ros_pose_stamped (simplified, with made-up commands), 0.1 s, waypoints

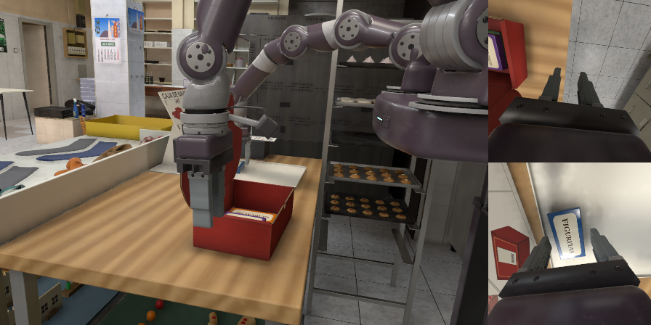R 555 -408 40, 0 -8 -100, -100 -7 0, 75. L 403 305 136, -6 1 -100, 6 100 0, 34. Base. Camera 237 790 347, 22 -94 -25, -97 -24 4
right_pose: {position: {x: 0.5547, y: -0.4076, z: 0.0402}, orientation: {x: 0.731, y: -0.682, z: 0.027, w: 0.027}}
right_gripper: {position: 0.0751}
left_pose: {position: {x: 0.4027, y: 0.3048, z: 0.1359}, orientation: {x: -0.031, y: -0.999, z: -0.003, w: 0.032}}
left_gripper: {position: 0.0341}
base: {forward: 0.0000, left: 0.0000, turn_left: 0.000}

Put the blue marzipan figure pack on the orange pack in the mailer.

right_pose: {position: {x: 0.5539, y: -0.4077, z: 0.0224}, orientation: {x: 0.727, y: -0.686, z: 0.030, w: 0.029}}
left_pose: {position: {x: 0.4024, y: 0.3053, z: 0.1358}, orientation: {x: -0.035, y: -0.999, z: -0.003, w: 0.037}}
base: {forward: -0.0002, left: 0.0001, turn_left: 0.000}
